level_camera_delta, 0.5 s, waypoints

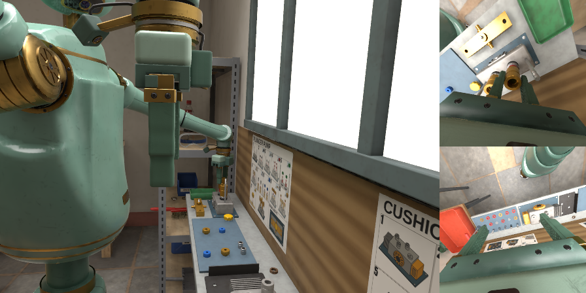R -55 65 309, 0 100 0, -10 0 99, 110. L 22 362 1286, -1 100 0, 60 0 80, 31. Base. Camera 480, 0 16 99, 100 -3 0

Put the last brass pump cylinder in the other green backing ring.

R500500500 L500518501500500500469 B500500500
